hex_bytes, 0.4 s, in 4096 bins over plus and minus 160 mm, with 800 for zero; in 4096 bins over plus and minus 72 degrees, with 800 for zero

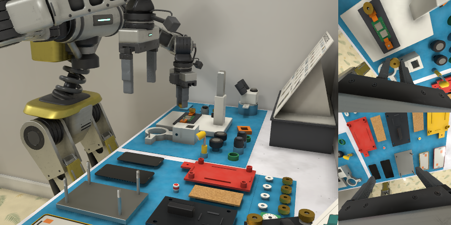R -63 175 796, 0 100 0, -36 0 -93, 110. L 51 353 1257, 0 100 0, 51 0 -86, 25. Base. Camera 1211, 0 30 96, 100 -1 0

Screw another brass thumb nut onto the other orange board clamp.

8008008008008008000009286F39BC80A8045C2D27800800800
